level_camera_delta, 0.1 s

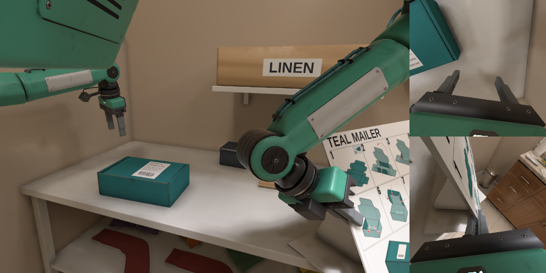R 261 243 374, 81 58 8, 43 -50 -75, 3. L -319 211 869, 4 99 17, -70 -9 71, 80. Base. Camera 377, 0 26 97, 100 -2 0

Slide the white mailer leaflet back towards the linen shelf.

R496500506501502500497 L500500500 B500500500
